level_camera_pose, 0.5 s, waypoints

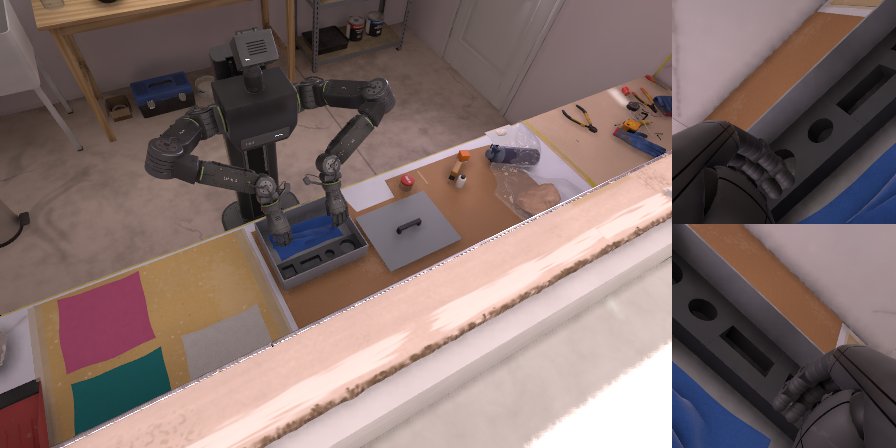R -94 1155 727, 3 100 2, 51 0 -86, 34, tips 13 16 104, 17 62 105, 3 63 105, -11 63 102, -23 64 92. L 66 1154 806, -3 100 -1, -42 0 91, 35, tips 13 -16 104, 17 -63 105, 3 -63 105, -11 -63 102, -23 -64 91. Base. Camera 1248, 6 83 56, 100 -7 0
R477789432503600502551500414034t500500500i500500500m500500500r500500500l500500500 L517789452497600499458500591035t500500500i500500500m500500500r500500500l500500500 B500500500

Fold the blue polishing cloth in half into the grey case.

R476792434504600501547499412034m500501499r500499500l500499500 L516792452497600499459500591035i500499500r501501501l500501500
